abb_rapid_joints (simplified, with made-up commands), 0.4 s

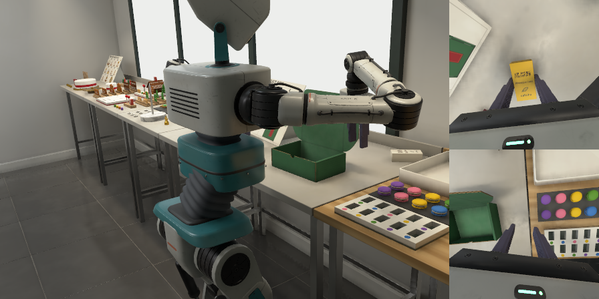R joints 84 44 -70 109 86 -100 78, 460 -176 171, 12 5 -99, -25 -96 -8, 50. L joints 105 69 -123 94 94 -71 -28, 446 434 25, 0 0 -100, -77 -63 0, 54. Torso joints 355. Base. Camera -600 -1045 582, 51 81 -30, 83 -55 -6
T_ROB_R: MoveAbsJ [84.3,43.5,-70.3,108.7,85.9,-100.4,78.1], v10, fine, tool0;
T_ROB_R: g_MoveTo 50.1;
T_ROB_L: MoveAbsJ [104.6,68.6,-122.7,93.6,94.2,-70.9,-28.0], v10, fine, tool0;
T_ROB_L: g_MoveTo 53.8;
Set_torso [355.1];
Set_base [0.0,0.0,0.0];

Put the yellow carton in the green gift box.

T_ROB_R: MoveAbsJ [84.2,43.6,-70.2,108.8,85.9,-100.3,78.1], v10, fine, tool0;
T_ROB_R: g_MoveTo 49.9;
T_ROB_L: MoveAbsJ [108.0,68.0,-120.7,98.7,94.0,-75.7,-15.3], v60, fine, tool0;
T_ROB_L: g_MoveTo 51.0;
